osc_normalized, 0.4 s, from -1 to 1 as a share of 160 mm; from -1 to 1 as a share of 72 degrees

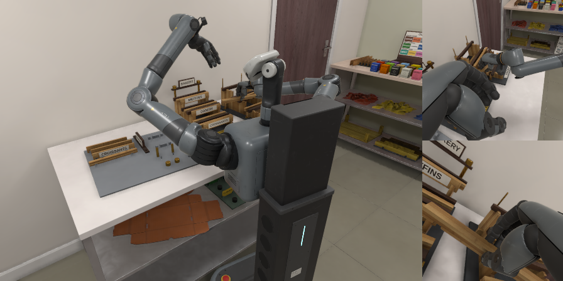R 718 -288 161, 35 3 -93, 94 -4 35, 11, tips 17 33 123, 25 61 124, 6 61 125, -14 60 121. L 467 -4 447, -40 -34 -85, -76 64 10, 29, tips 17 -24 123, 26 -70 125, 6 -70 124, -15 -70 121. Base. Camera -629 529 728, 80 -36 -48, -43 -90 -3

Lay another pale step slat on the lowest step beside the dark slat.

[-0.066, -0.584, -0.128, -0.001, -0.016, 0.149, 1.00, 0.000, 0.000, 0.000, 0.000, 0.000, 0.000, 0.000, 0.000, 0.000, 0.000, 0.000, 0.000, 0.000, 0.000, 0.000, 0.000, 0.000, 0.000, 0.39, 0.000, 0.000, 0.000, 0.000, 0.000, 0.000, 0.000, 0.000, 0.000, 0.000, 0.000, 0.000, 0.000, 0.000, 0.000]
